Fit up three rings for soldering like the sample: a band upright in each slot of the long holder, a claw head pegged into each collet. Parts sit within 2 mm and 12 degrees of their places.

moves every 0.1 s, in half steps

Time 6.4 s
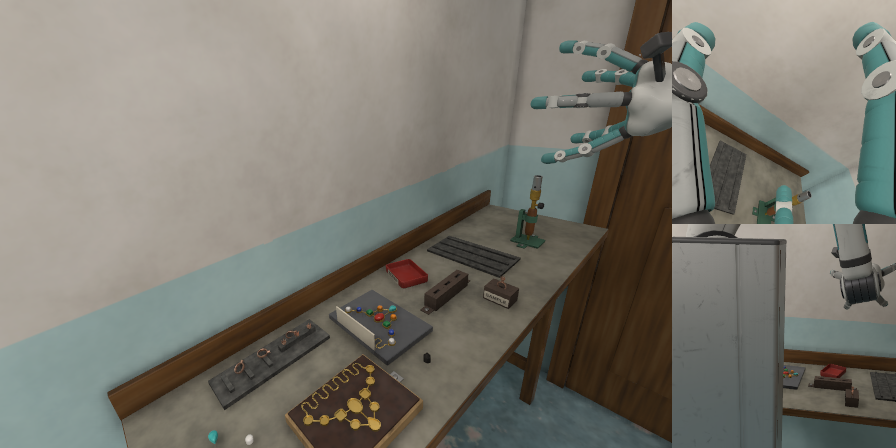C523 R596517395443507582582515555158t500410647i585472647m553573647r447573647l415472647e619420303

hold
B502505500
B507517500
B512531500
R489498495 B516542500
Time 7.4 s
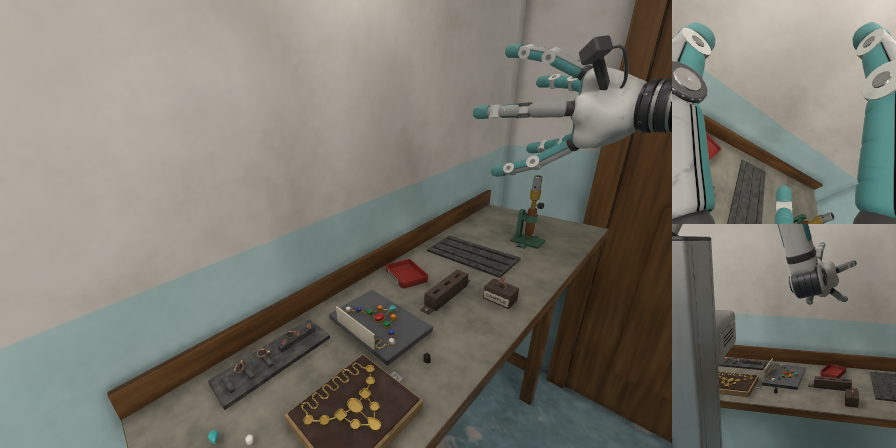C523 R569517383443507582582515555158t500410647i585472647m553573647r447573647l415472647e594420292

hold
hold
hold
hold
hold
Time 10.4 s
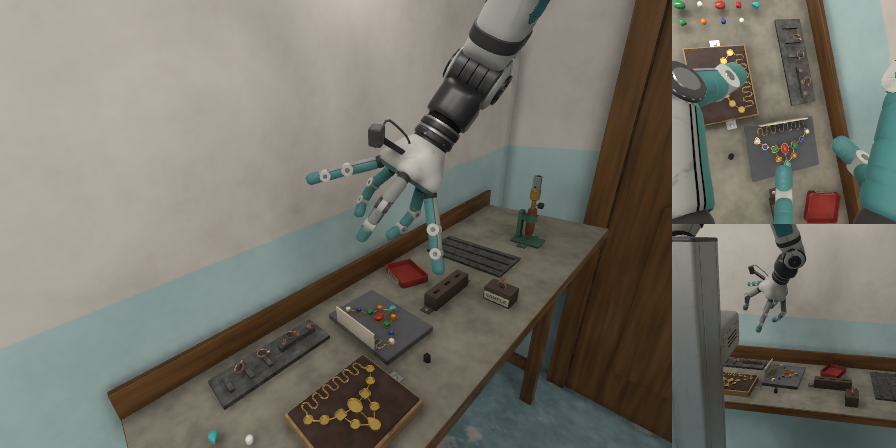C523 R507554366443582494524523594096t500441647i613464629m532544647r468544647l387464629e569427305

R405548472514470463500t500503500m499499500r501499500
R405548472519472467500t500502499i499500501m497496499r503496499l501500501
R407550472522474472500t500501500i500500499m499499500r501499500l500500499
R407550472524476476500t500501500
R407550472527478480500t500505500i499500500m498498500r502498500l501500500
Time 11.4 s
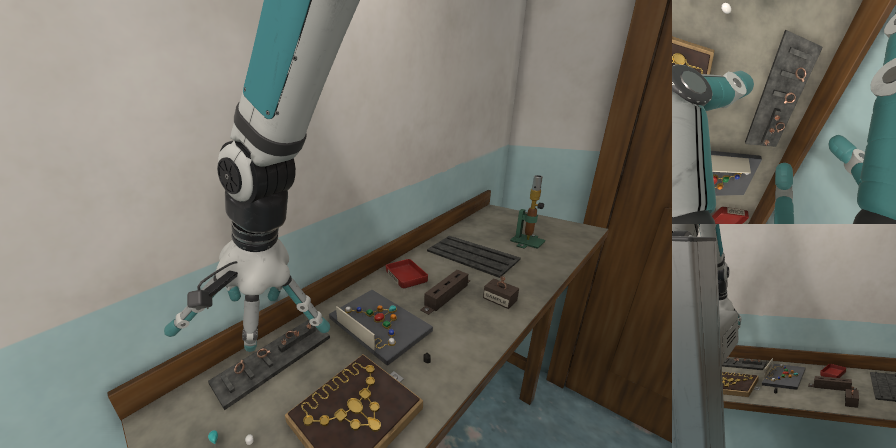C523 R459580353475595517487479597088t500448647i609464633m531542647r470542647l391464633e530445301

R480512493508494503500
Ri503499498l497499498
hold
Ri503499497l497499497
hold
hold
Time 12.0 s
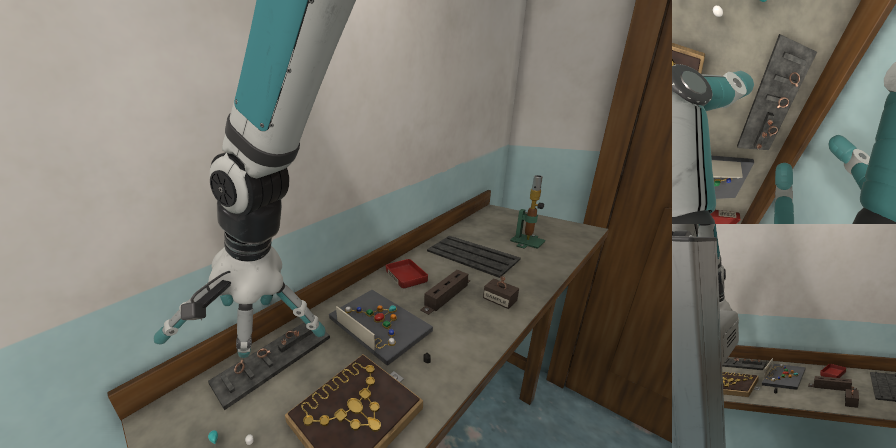C523 R456582352474594519484476596088t500448647i613463629m531542647r470542647l387463629e528446301

R504498501
R507496500
hold
hold
hold
R497516518496500492500t500503500m498497500r502497500
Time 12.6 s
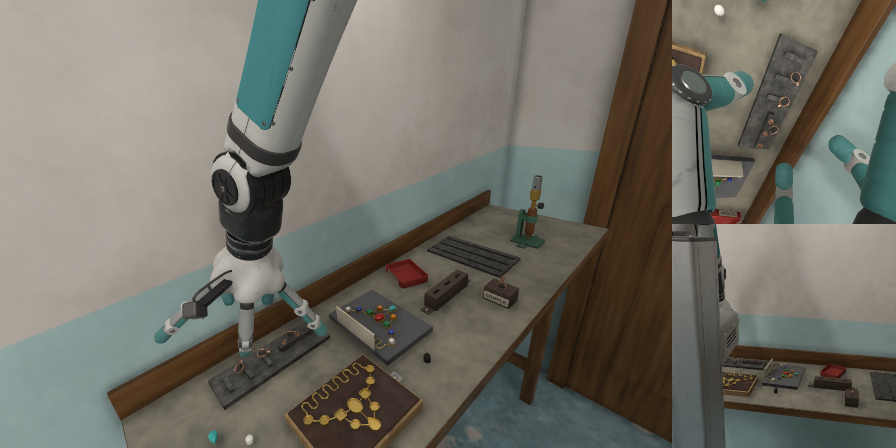C523 R457582352474594519484476596088t500448647i613463629m531542647r470542647l387463629e529446301

R492534536490500483500t500507500m496495500r504494500
R489552551485500480500t500510500m494492500r506492500
R486560558483502479500t500511500m493491500r506491500
R485560556485500480500t500511500m493490500r507491500
R487556554485500482500t500511500m493491500r507490500
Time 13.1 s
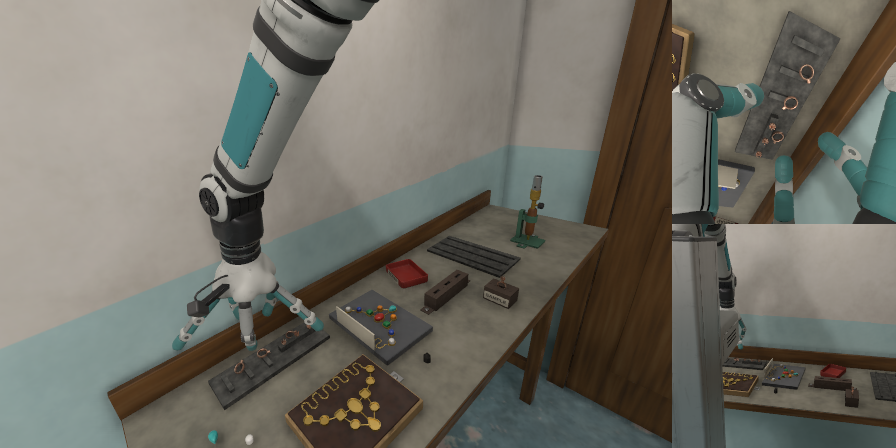C523 R453596365492599507481492598063t500461647i613463629m523532647r477532647l387463629e520468312

R490554546488500486500t500511500m493491500r507490500
R493552534492500490500t500511500m493490500r507490500
R497538522t500511500m493490500r507490500
R499516509500500500500t500504499i499500501m498497499r502497499l501500501
R502502501i499500500m499498499r501498499l501500500
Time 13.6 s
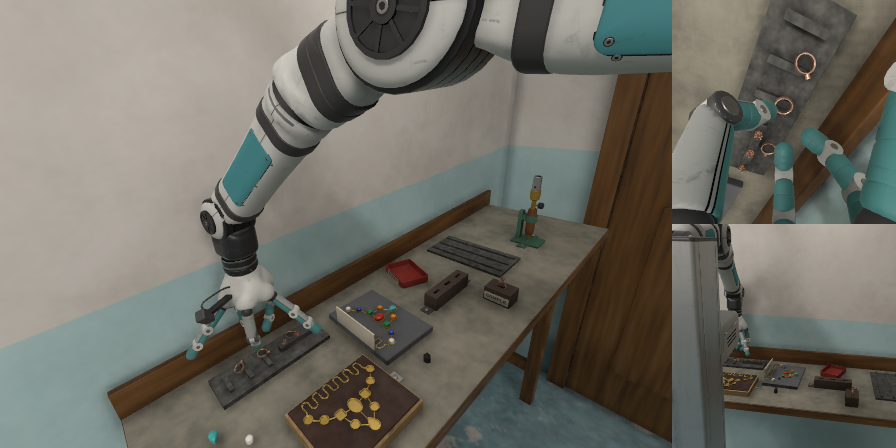C523 R451608373500600500481500598031t500477647i613463629m514519647r486519647l387463629e517490317

Rt500502500i499500500m498498500r502498500l501500500
Rt500504499i499500500m497497499r503497499l501500500
Rt500507497i498501502m496495497r504495497l502501502
Rt500501500i501500499m499499500r501499500l499500499
R500496500t500500501i501500500m500499500r500499500l499500500
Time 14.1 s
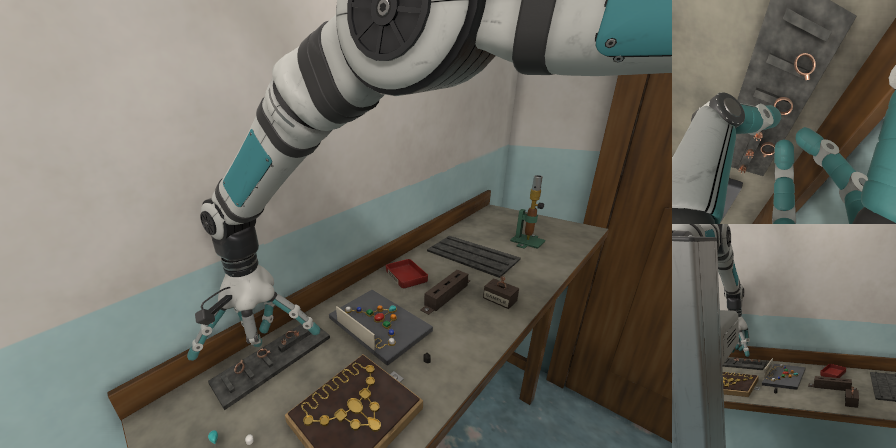C523 R451608373500600500481500598022t500482645i611464630m511516645r489515645l389464630e517490317

Rt500502499i499500501m499498499r501498499l501500501
Rt500499501i501500499m501501501r499501501l499500500
Ri501500499m501501501
hold
hold
R506514499
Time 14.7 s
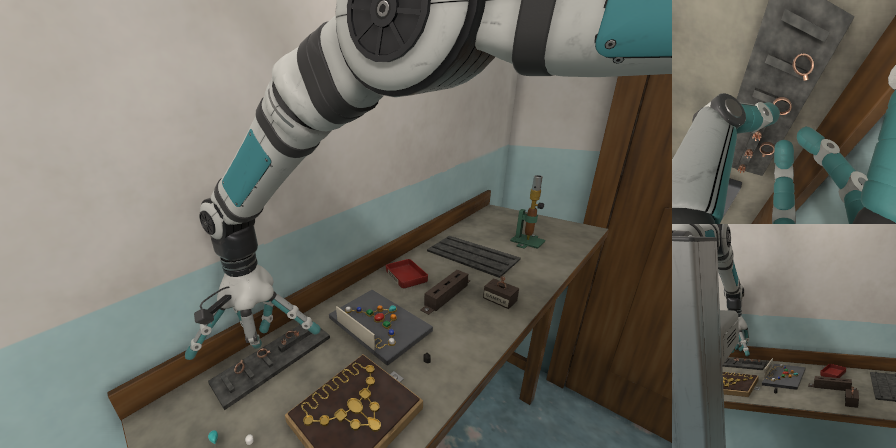C523 R451608373500600500481500598025t500480647i613463629m512516646r488517647l387463629e517490317

R507530497
R506534499
R504526501
R504522501
R503516500
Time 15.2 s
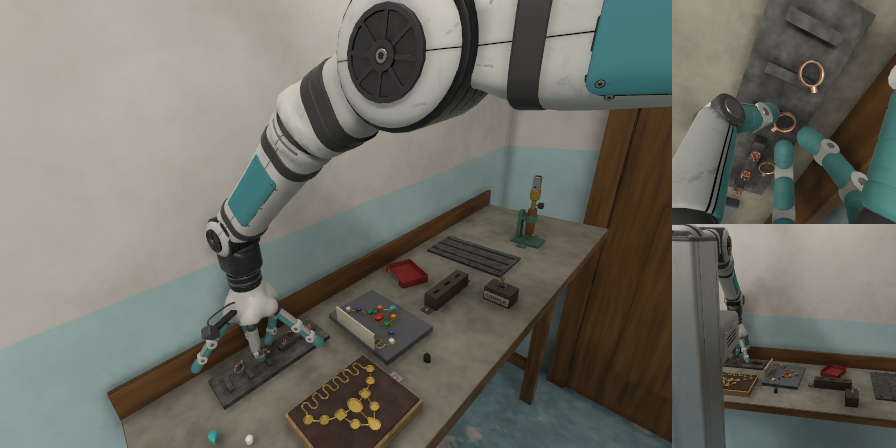C523 R452616373500600500481500598025t500480647i613463629m512516646r488517647l387464629e517496318

R503508500
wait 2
Rt500501500m500499500r501499500
Rt500505500m497497500r503496500
hold
Rt500505500m497496500r503495500
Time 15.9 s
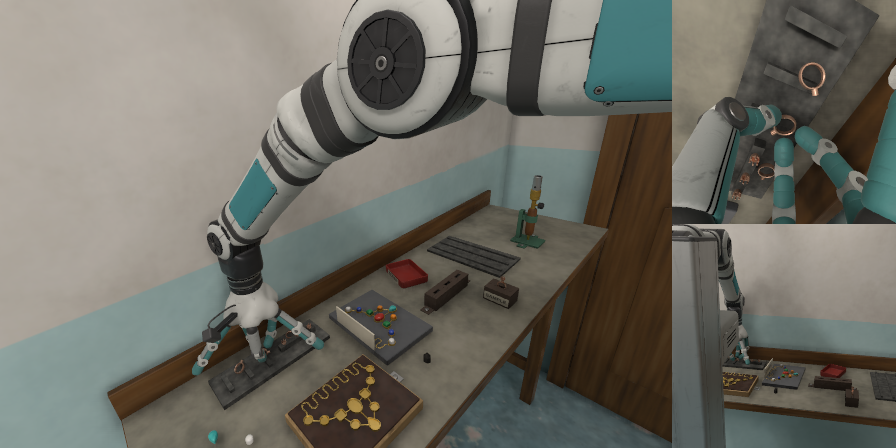C523 R452617373500600500481500598019t500483647i613463629m510514646r490514647l387464629e517497318

Rt500505500m497496500r503495500
Rt500505500m497496500r503495500
Rt500502498i499500501m499498499r502498498
Rt500504496i497501503m498497497r503496496l502500502
Rt500506497i495501504m496495497r505494496l504501503
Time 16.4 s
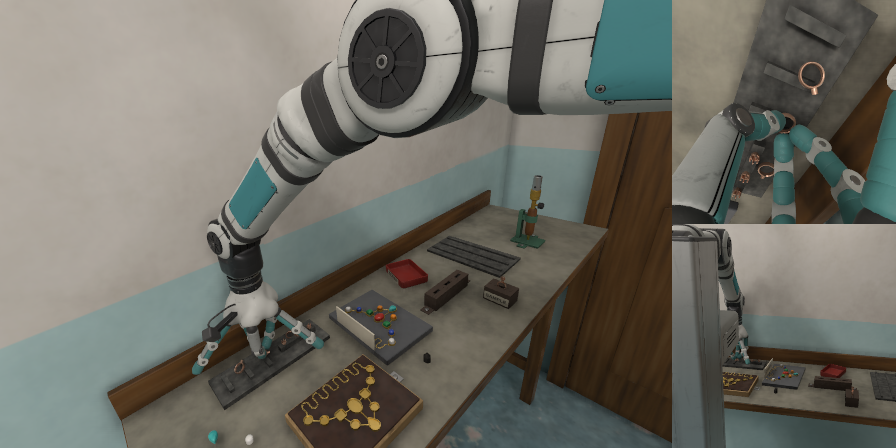C523 R452617373500600500481500598008t500489645i612464630m508510646r493509646l388464630e517497318

Rt500507498i494502505m496495498l505502505
Ri494502505m496495498r504495498l505502505
Rt500508496i494502505m496494496r505494496l504501503
Rt500508495i494502505m495494496l504501503
Rt500509494i494502504m495493495r506493495l503501502
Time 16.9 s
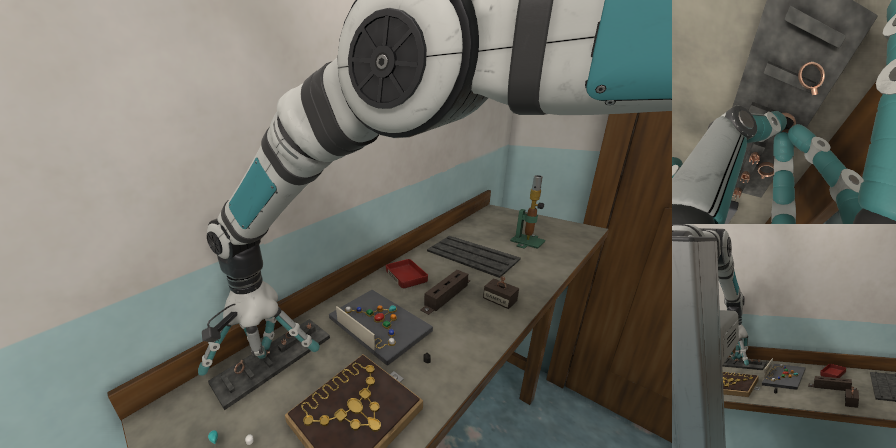C523 R452617373500600500481500598006t500489646i603466637m507510646r493509646l398467638e517497318

R503500500t500510494i494502504r506492495l501500501
R503496500i494502504
R503490500i493502504l499500500
R503482500
R503472500i495502502l501501501
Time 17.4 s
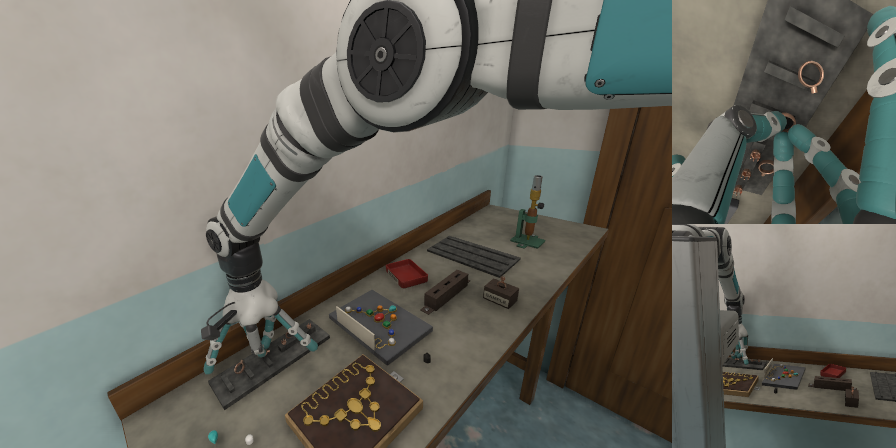C523 R452615373500600500481500598006t500489646i594469643m507510646r493508647l400467640e517495318

R503464500i496502502
R503474500
hold
hold
hold
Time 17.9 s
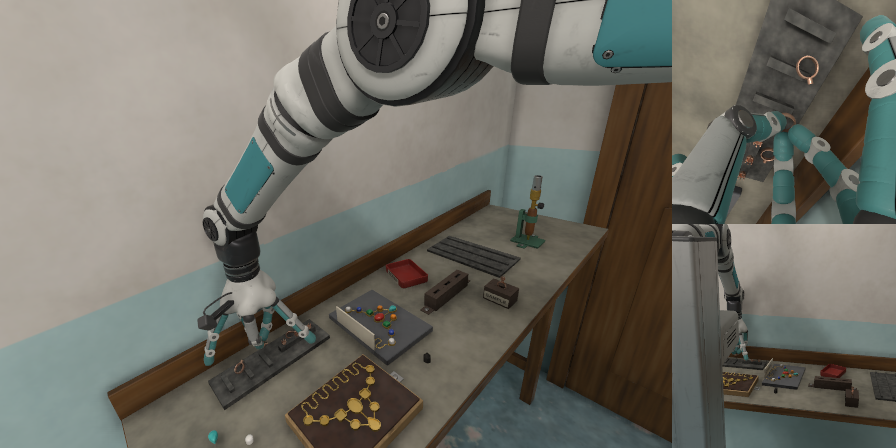C523 R452611373500600500481500598006t500489646i590471645m507510646r493508647l400468640e517492318

hold
R523484519508504506500
R547472538515510513500
R565460553522514518500
R575458560525516520500
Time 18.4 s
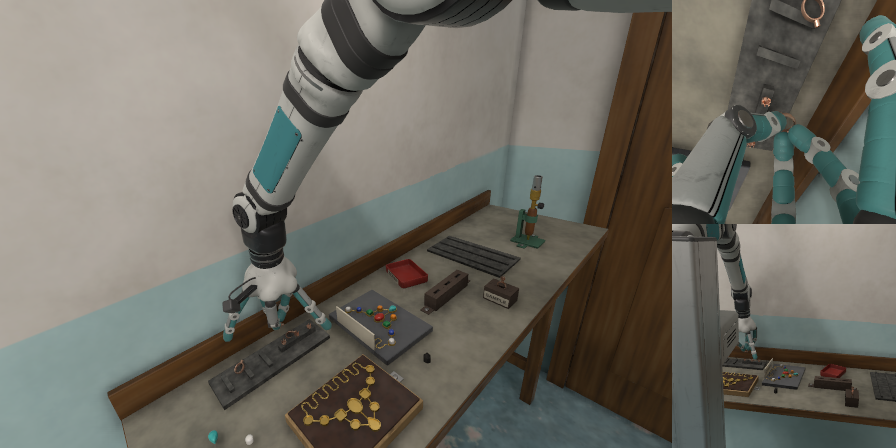C523 R461605382490599513490486598006t500489646i590471645m507510646r493508647l400468640e522479319

R576458563525516520500
R577462561522516518500
R578464562519518515500
R581464562515518513500
R582468560512518511500
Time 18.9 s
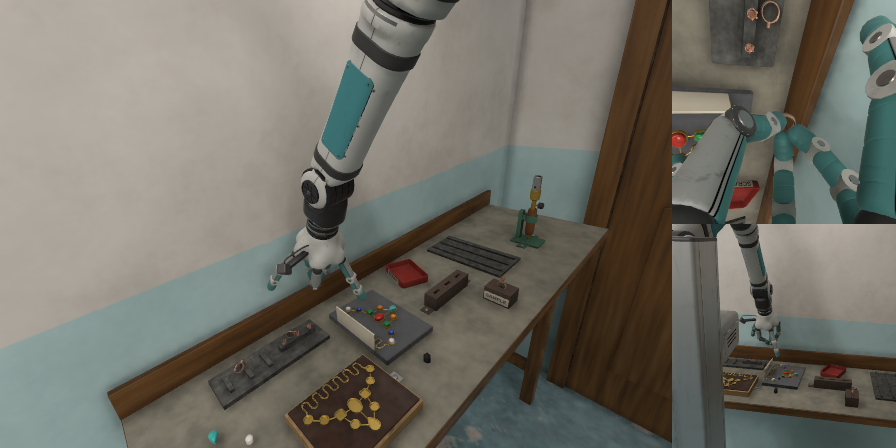C523 R482595400479592533509469595006t500489646i590471645m507510646r493508647l400468640e536463323

R585472557507520507500
R589478555502522504500
R591480551500524503500
R596486545498526503500
R597490539498526503500
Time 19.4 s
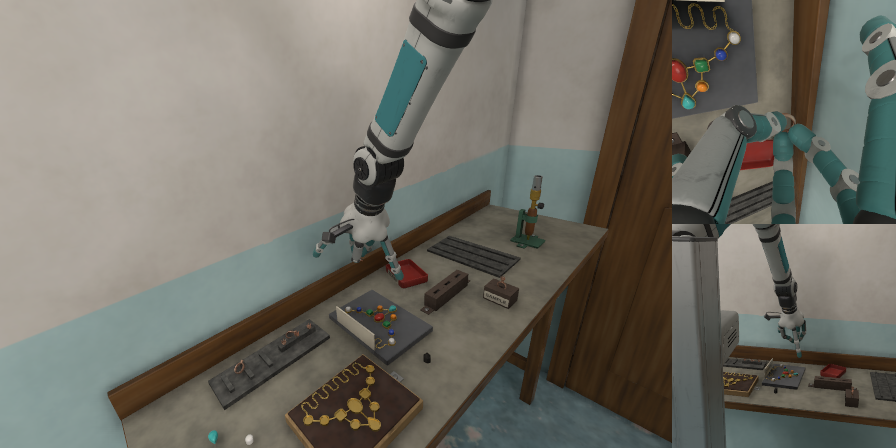C523 R504590413483591538529468590006t500490646i590471645m508509646r493508647l400468640e548458328

R602496532498526503500
R604502526496526502500
R604510519492526501500
R603514513488526499500
R602516511482526497500
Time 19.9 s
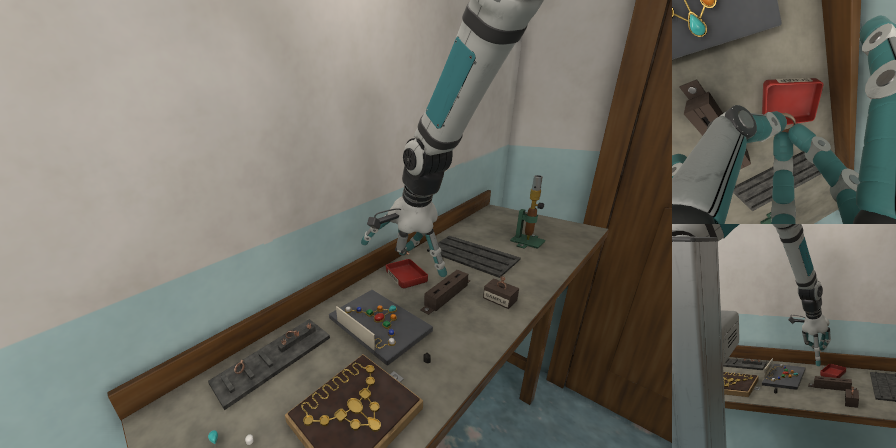C523 R535592420491594534553476582006t500490646i590471645m508509646r493508647l400468640e560458333

R602520508476526496500
R601524505472526495500
R600528504469526493500
R594534505467524491500
R584538502469520493500
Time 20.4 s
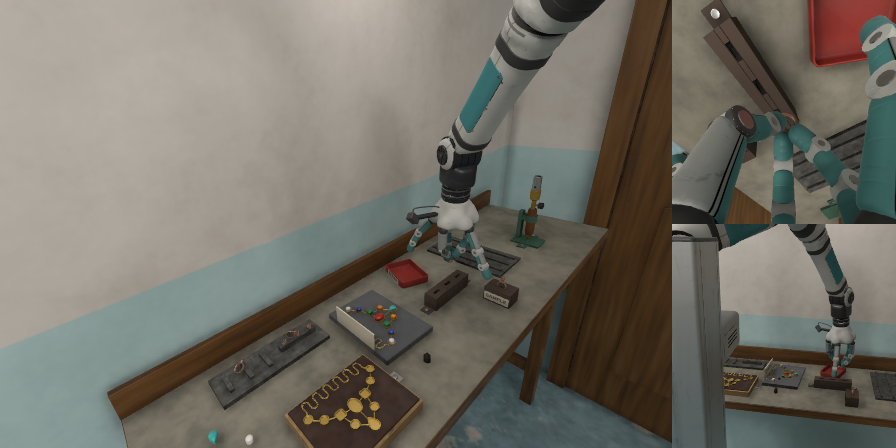C523 R560600421501600510569492572006t500490646i590471645m508509646r493508647l400468640e571468341

R557540499477514494500
R529536496488506496500
R510520497497502498500
R502504497
R500498497
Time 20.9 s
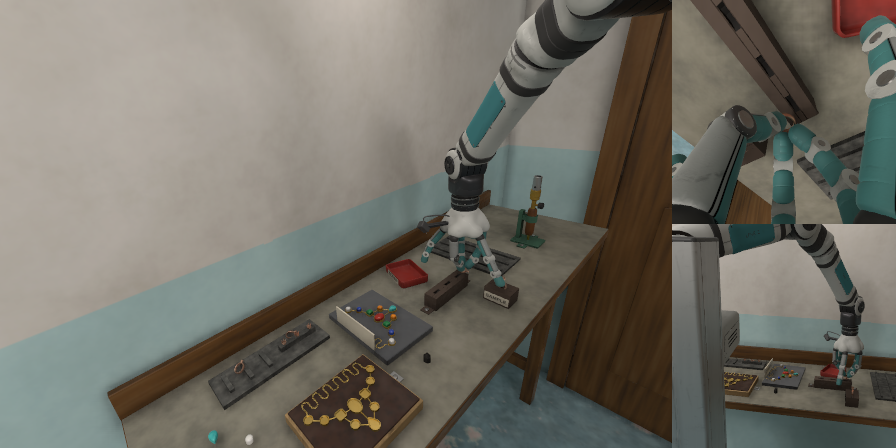C523 R568607421504600498573498568006t500490646i590471645m508509646r493508647l400468640e574478345

hold
hold
hold
R498498496
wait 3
R501506496500502500500
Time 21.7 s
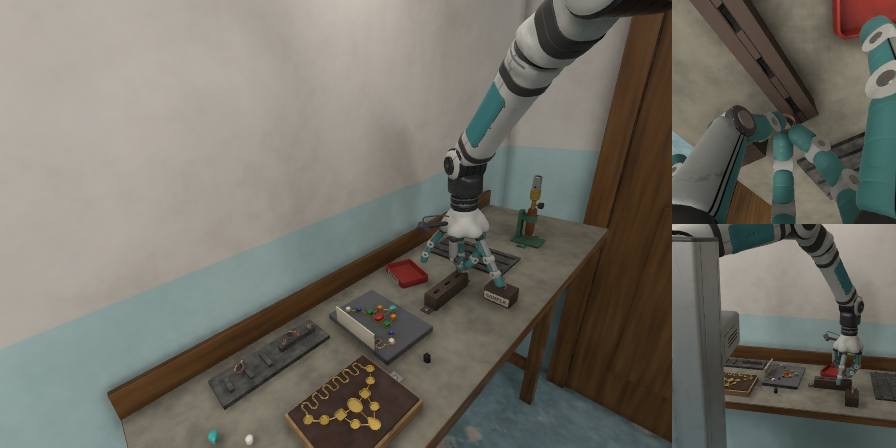C523 R568608421504600498573498568006t500490646i590471645m508509646r493508647l400468640e574478345

R501514496
R500516497497502500500
R500512497499504502500
R500510497500502500500
R500506497i499500500m494493495
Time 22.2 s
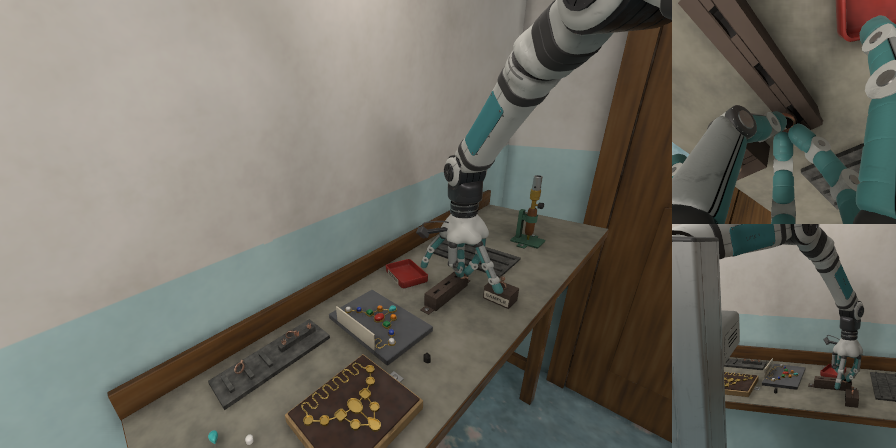C523 R568611421503600497575499566006t500490646i590471645m508509646r493508647l400468640e574482346

Rt500506496i505498497m496495496r504495496l497499497
Rt500499499i513495492m499500499r500501498l493497494
Rt500495501i518494489m502503501r498504500l493497494
Rt500494501i516495489m502504501r497505501l486495488
Ri512496491r498504501
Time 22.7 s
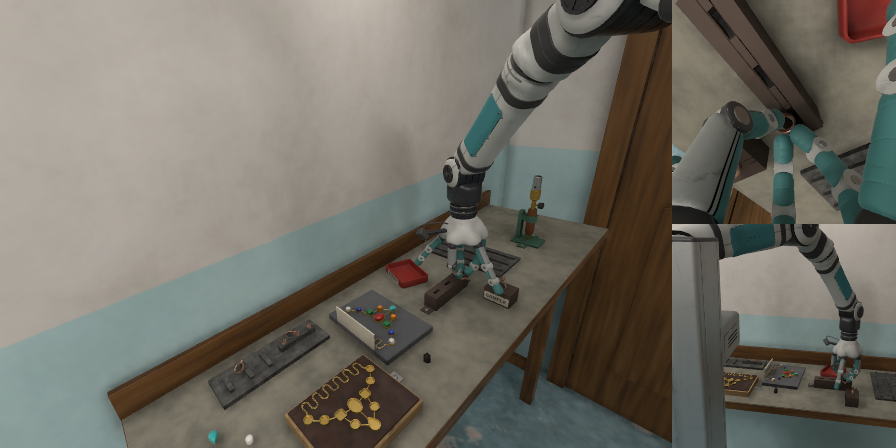C523 R567612421504600497575499567013t500485646i606465635m509511646r492511646l396466637e574482346

Rt500498500
Rl496499496
hold
hold
R500478497t500497500m502503500r498503500l497499497
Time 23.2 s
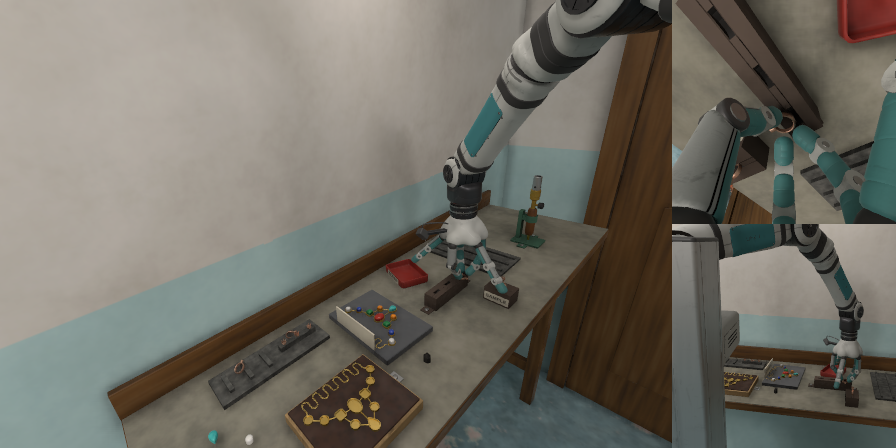C523 R567612421504600497575499567017t500484646i613463629m510513647r491513646l390464632e574482346

R493460495506498499500t500496500r497504500
R471456489516494494500m502503500
R448462481526488491500
R430466475532484489500
R422472472535482488500
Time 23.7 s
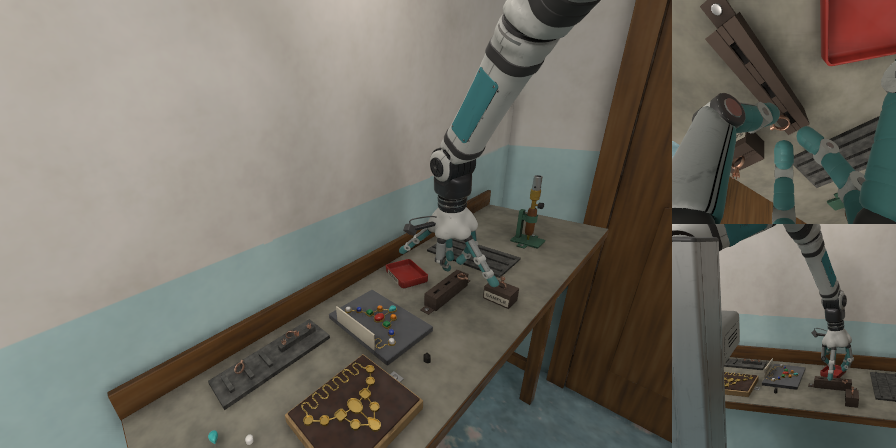C523 R558602418509598515569483571025t500480646i613463629m512516647r488517646l388464630e567467340

R423478473533480491500
R430484475528480495500
R437488478521482498500
R441490480518484498500
R442492479517484497500
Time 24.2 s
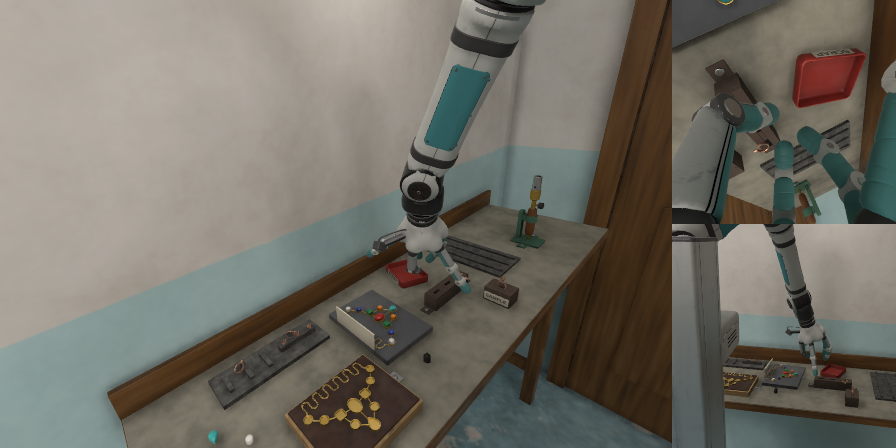C523 R539598413509591540554462575025t500480646i613463629m512516647r488517647l388464630e555459332

R440490478516482499500
R437490475516482499500
R429492472517480500500
R418496467517478500500
R408496460516476499500
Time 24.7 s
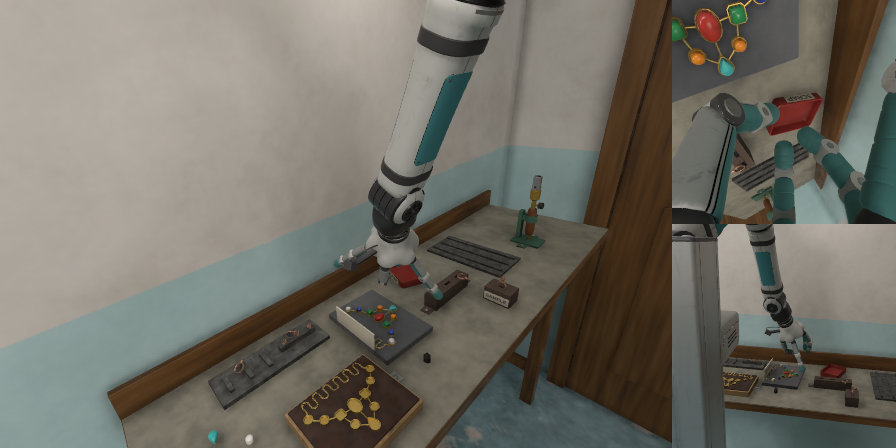C523 R519597406501584555540449577025t500480646i613463629m512516647r488517647l388464630e545457326

R404498455511474498500
R403498454510474497500
R404500452505476496500
R404502452501478496500
R404502452497480493500
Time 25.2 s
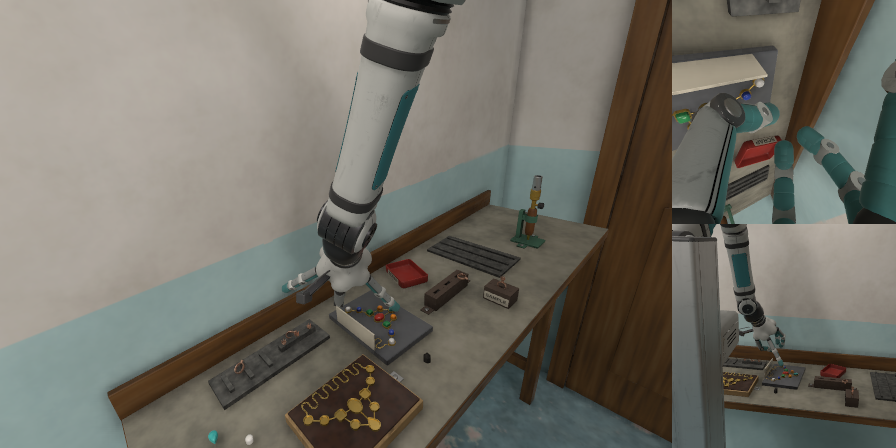C523 R492597393491580559520443580025t500480646i613463629m512516647r488517647l388464630e532459318

R405504451496482492500
R410506451491484491500
R416508453489484492500
R419508455489484492500
R423510456487486491500
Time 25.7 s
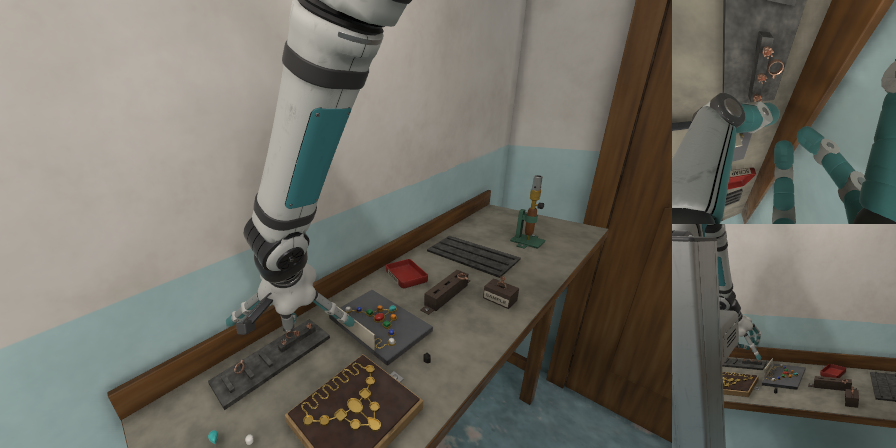C523 R467599380490585552502448586025t500480646i613463629m512516647r488517647l388464630e521464310

R425510460485488490500
R424514462482488490500
R424520462482486490500
R425528464481486489500
R443534477483490493500
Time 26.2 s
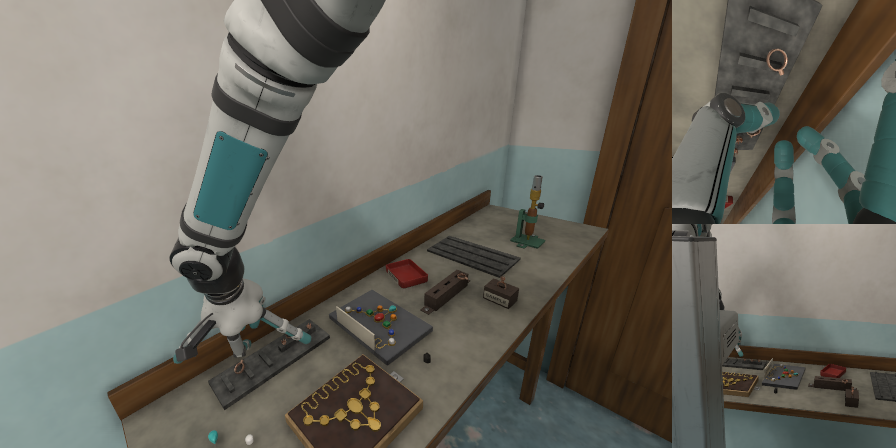C523 R445605369494593537487463592025t500480646i613463629m512516647r488517647l388464630e512477306

R469536493490494498500
R490524500
R500508503
R503498502
hold
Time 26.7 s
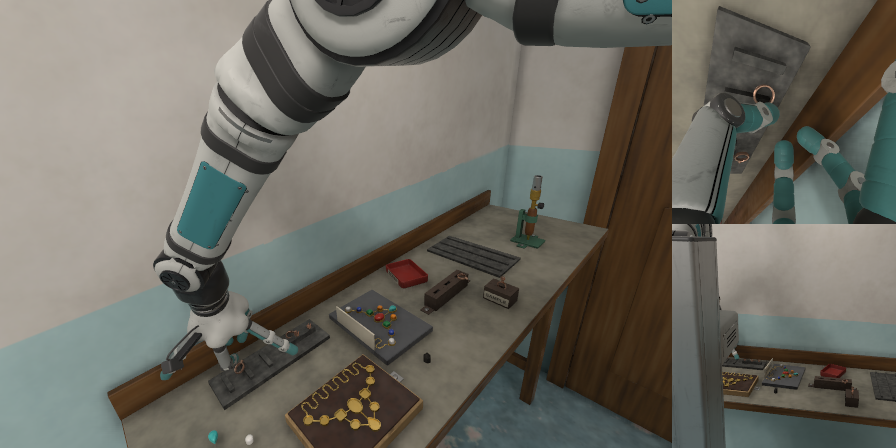C523 R440611368494594532484467593025t500480646i613463629m512516647r488517647l388464630e510485307

hold
R503498500
hold
R506498502
hold
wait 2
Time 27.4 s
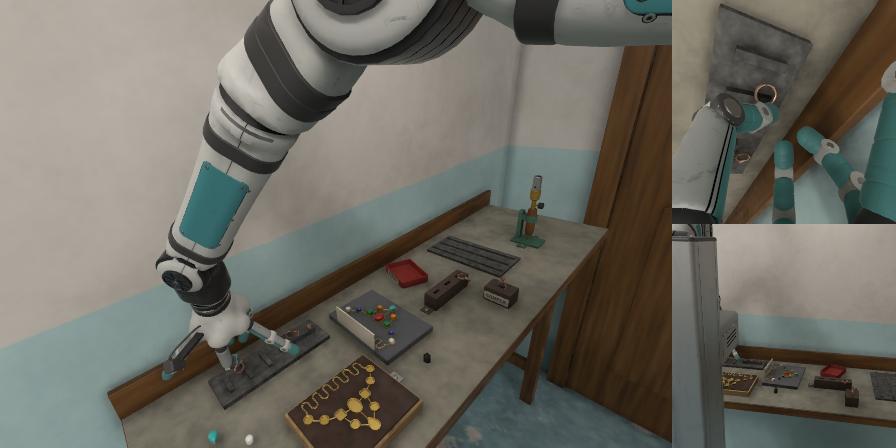C523 R441611369494594532484467593025t500480646i613463629m512516647r488517647l388464630e510485307

R503514500
R502528501
R502530501
R503518500
R507510490
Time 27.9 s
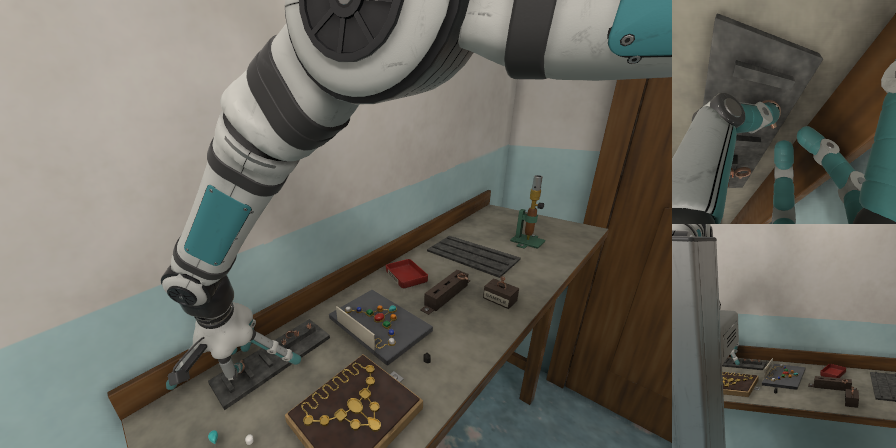C523 R441617368495594532484467593025t500480646i613463629m512516647r488517647l388464630e510490307

R507504483
R509500480
R511498481
R512498479
R514498480
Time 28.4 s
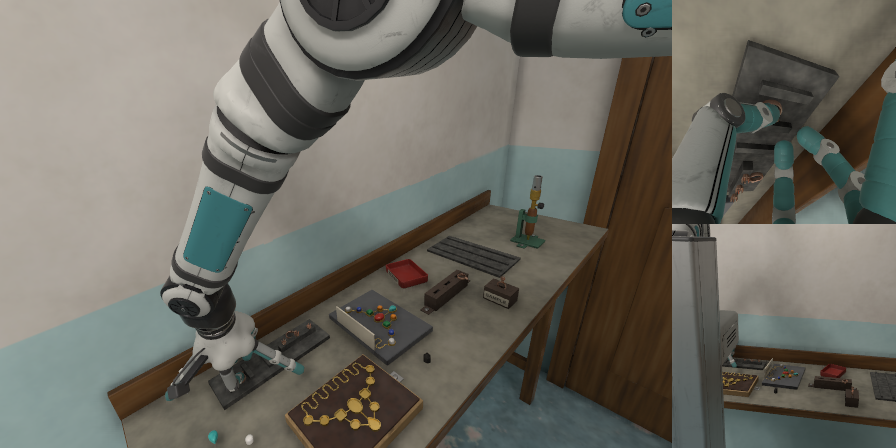C523 R443618363494594532484467593025t500480646i613463629m512516647r488517647l388464630e509487306

R514498483
R516498484
R516498484
R515496486
R510494490
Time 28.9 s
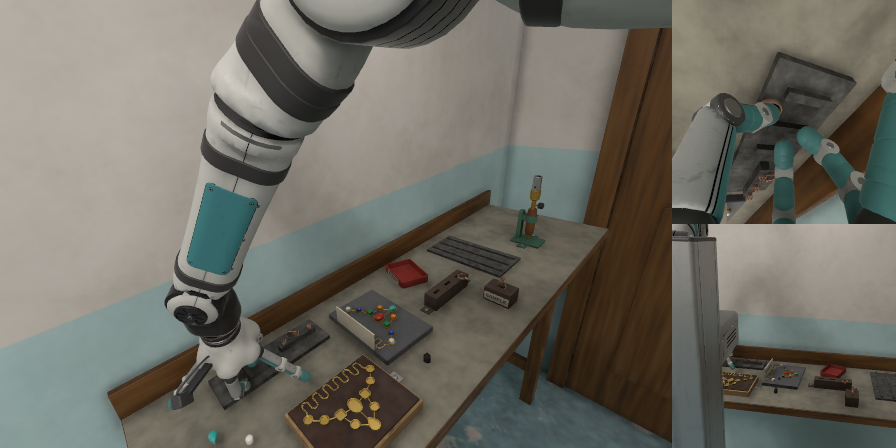C523 R446617359494594532484467593025t500480646i613463629m512516647r488517647l388464630e509483304

R505490496
R503482500
R503478500498498499500
R503482500499488494500
R504490498498476489500
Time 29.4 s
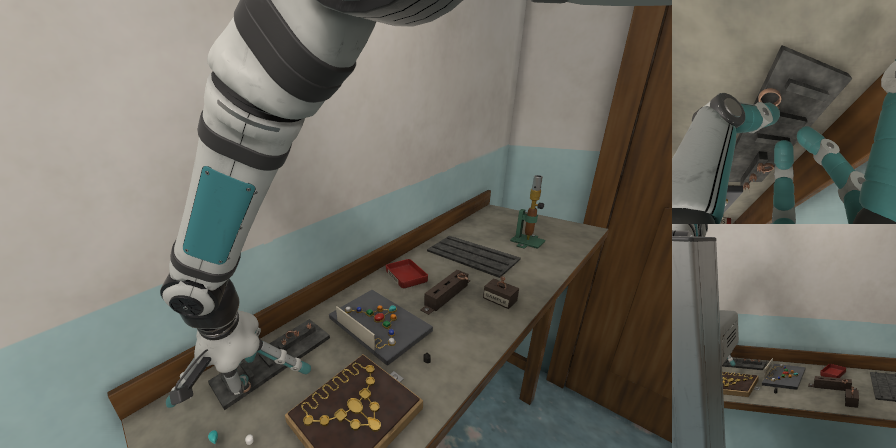C523 R446614359495595532477468592025t500480646i613463629m512516647r488517647l388464630e510479304

R502492497494460484500
R502492497492450480500
R503490495492446480500
R503490495491444481500
R502490497490444483500
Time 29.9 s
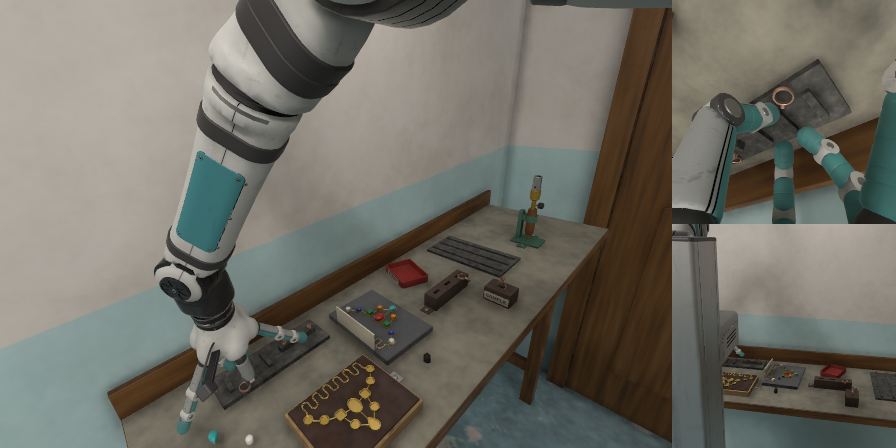C523 R447612357499597523432482571025t500480646i613463629m512516647r488517647l388464630e510480305

R502492497487444484500
R503492495485442487500
R503492495485442490500
R502492497486440492500
R502492497485440494500
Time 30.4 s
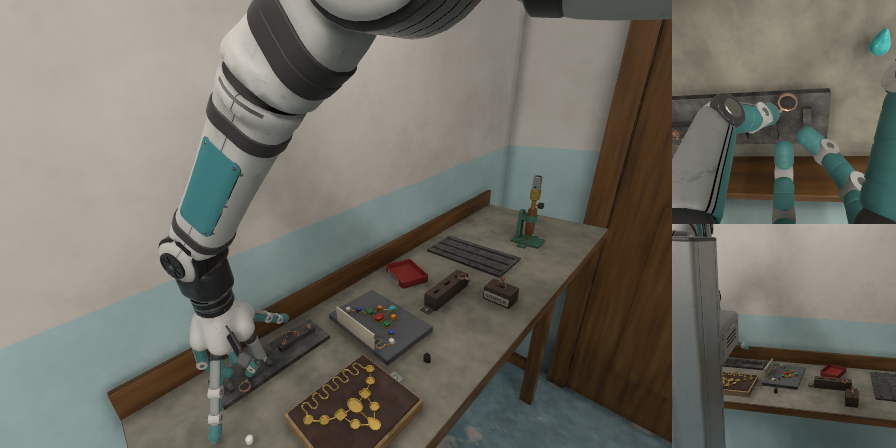C523 R447610356501600510404498526025t500480646i613463629m512516647r488517647l388464630e511481307

R504492498485444497500
R504490498487448498500
R504492498488460499500
R502496497493476500500
R503498500497488500500
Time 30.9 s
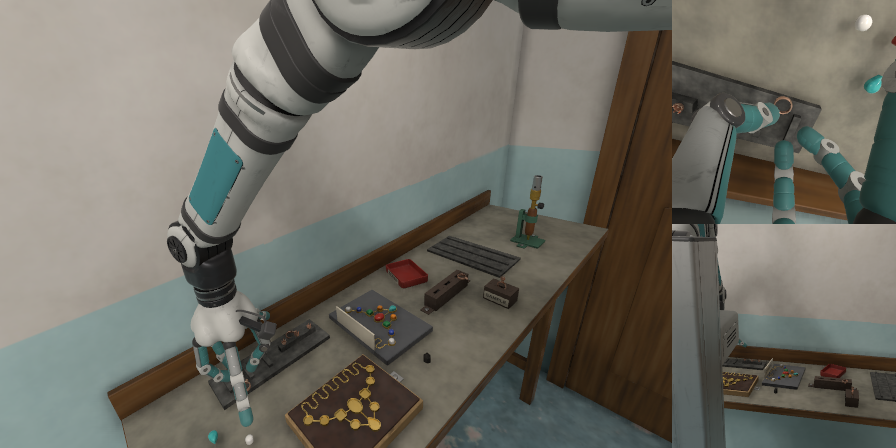C523 R447609355500600500400500490025t500480646i613463629m512516647r488517647l388464630e513483309

hold
hold
hold
R504518501500498500500
R507536500500494500500
R506538502
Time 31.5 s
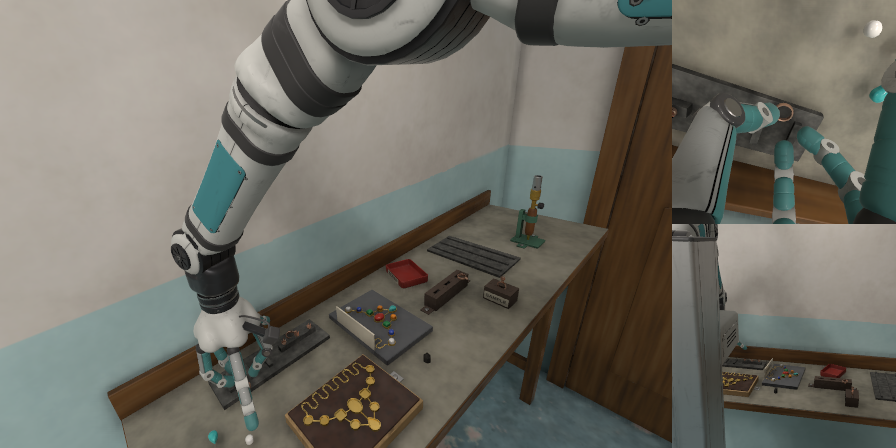C523 R447613355501600500401501487025t500480646i613463629m512516647r488517647l388464630e512486310

R503528502
R503522500
R503516500
R503508500
hold
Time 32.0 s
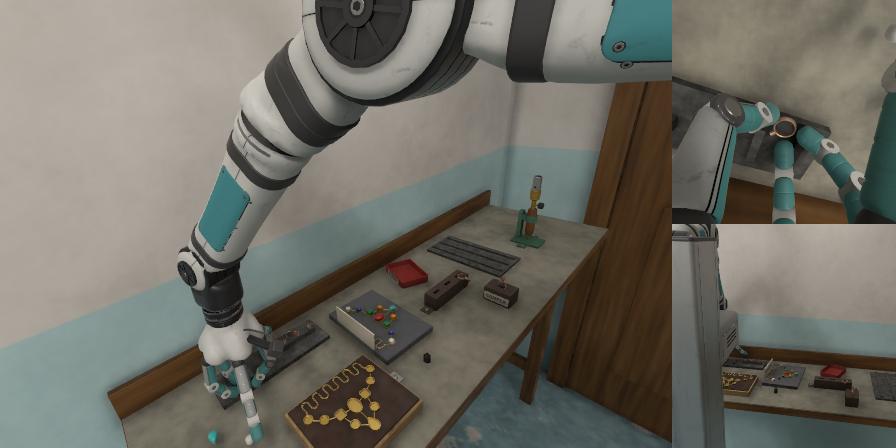C523 R447619355500600500401500487025t500480646i613463629m512516647r488517646l388464630e512491311

Rt500501500m499499500r501499500l499500499
Rt500504500m497496500r503496500
hold
Rt500504500m497496500r503496500
Rt500504500m497496500r503496500
R504500498500498500500t500499500m497496500r503496500
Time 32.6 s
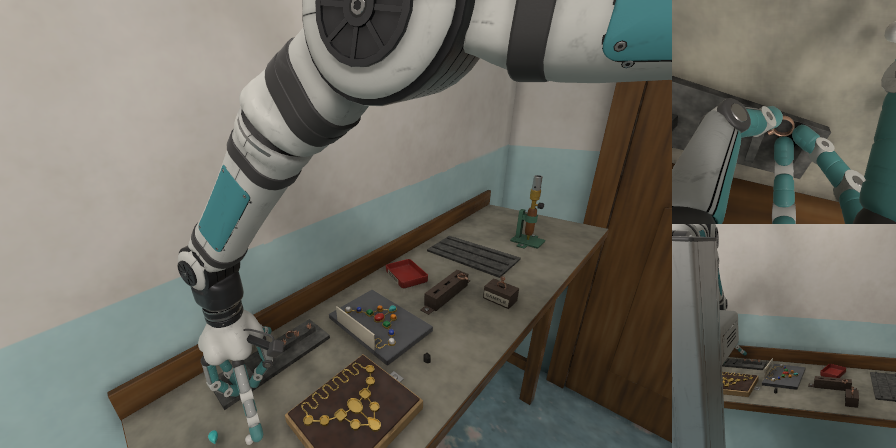C523 R447619355500600500401500487016t500484647i613463629m509512647r490513647l389464631e512491311

Rt500503498i499500501m497497498r502497498l499499499
Rt500505497i497501503m497496497r503496497l501500501
Ri496501504m498498497r502498497l502501502
R504500501t500505498i496502504m497496497r503496497l503501503
Ri497501503l503501503
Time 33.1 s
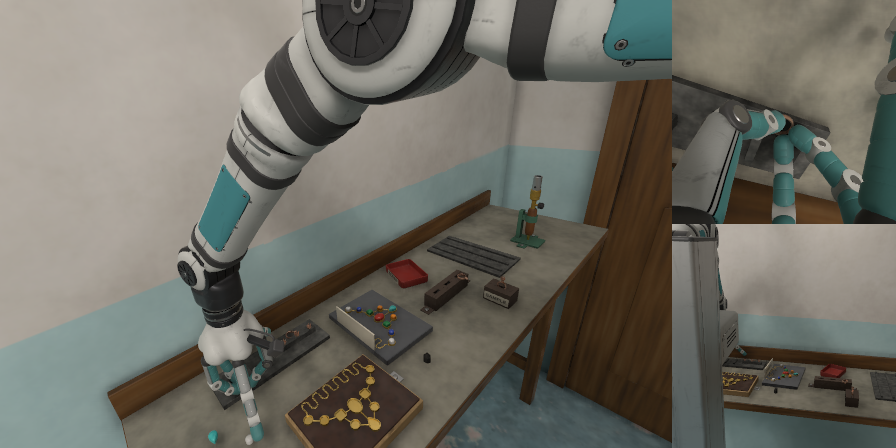C523 R447619355500600500401500486009t500488644i610464632m507510645r492510645l390464632e512491311

Rt500503499l503501502
Rt500504499i497501502m498497499r503497499l503501502
Rt500504498i497501502m497497498r503497498l502501502
R503500500t500505497i496501503m497496498r503496498l501500500
R503498500t500506496i494502504m496495497r504496497
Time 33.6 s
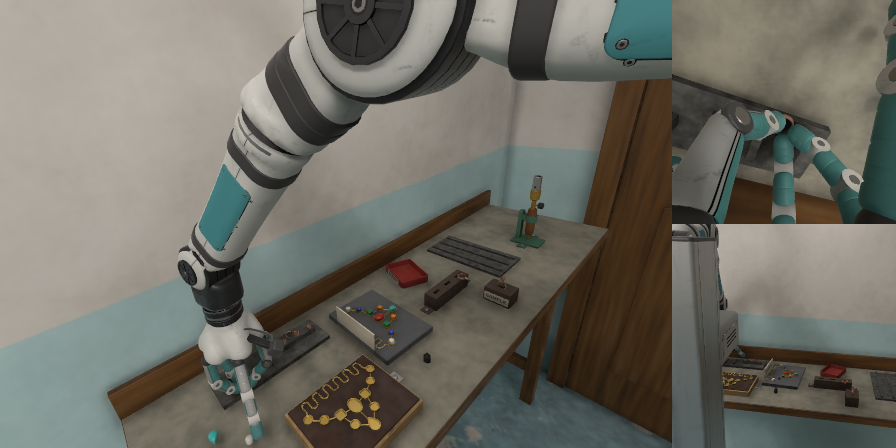C523 R447619355500600500401500486007t500488645i605466636m507509645r493509645l398467638e512491311

R503490500t500507496i494502504r504495497l501500500
R503482500i494502504m495495496r504495496
R503470500t500507496i493502504l499500499
R503466500i493502504
R503476500
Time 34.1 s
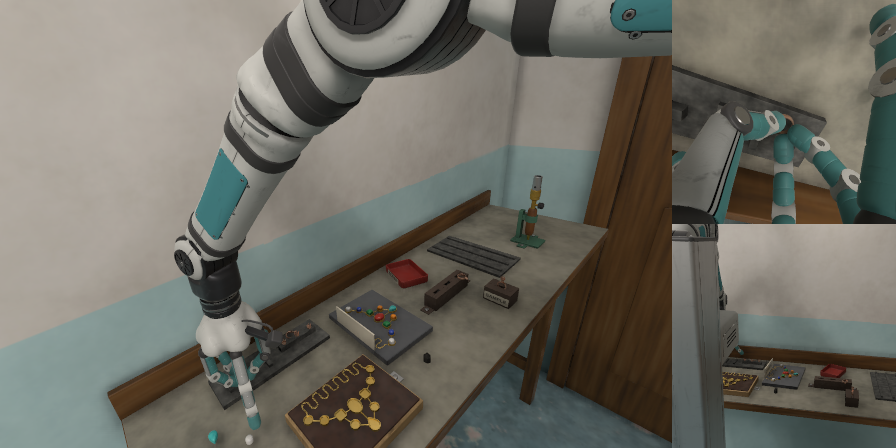C523 R447614355500600500401500486007t500488645i595469642m507508645r493509645l404469643e512486310

R503490500i495502502
hold
hold
R519486525505516511500
R538472554510532521500
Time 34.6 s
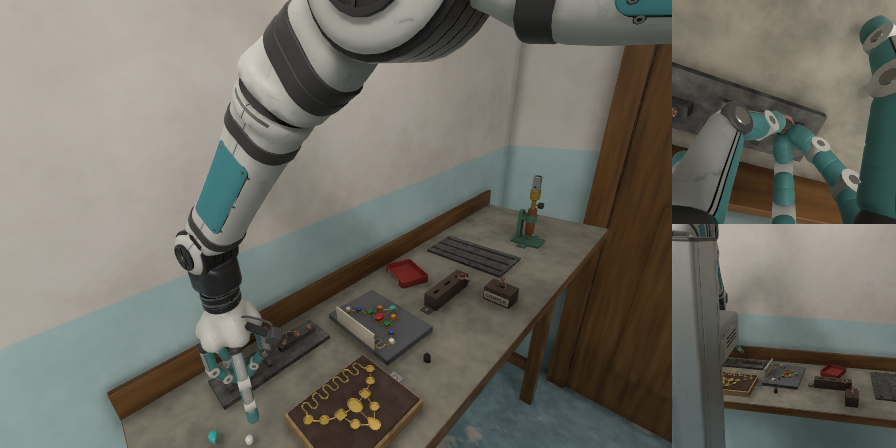C523 R448612357497600501400498490007t500488645i590471644m507509645r493509645l405469643e514483311

R553460574513544526500
R559460580514550529500
R559458583514552529500
R561460584512552528500
R564460584510552524500
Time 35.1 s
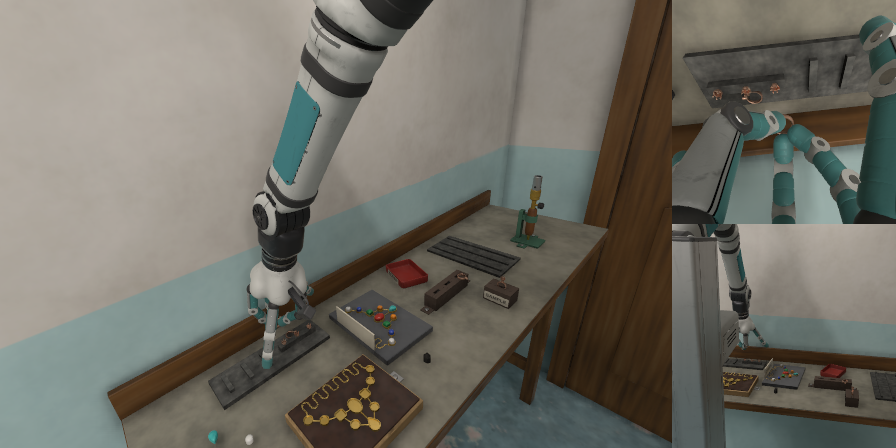C523 R461603377478596518408473529007t500488645i590471644m507509645r493509645l405469643e527467318

R568462581507552522500
R570462578502552518500
R575466574496554517500
R581472569492556514500
R587476564492556514500
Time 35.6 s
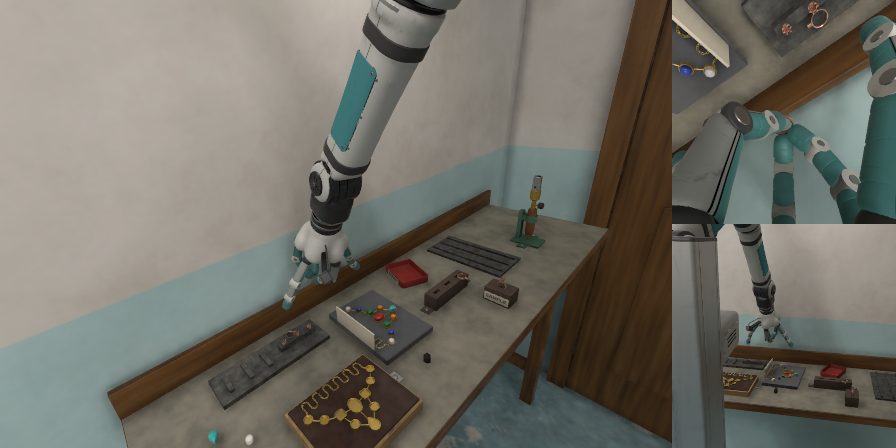C523 R479593399473591532440458568007t500488645i590471644m507509645r493509645l405469643e539460324

R593480555492556514500
R599486547491558513500
R606494537490558510500
R607500528490556510500
R608508520489556509500
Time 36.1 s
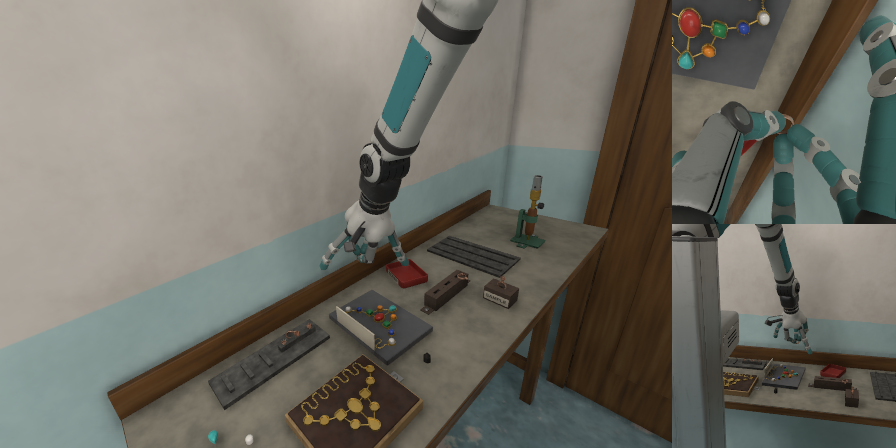C523 R509590413482591537495462592007t500488645i590471644m507509645r493509645l405469643e550457329

R610512514485554507500
R609516508481554503500
R608520502476554500500
R607524501471552497500
R605528500466550496500
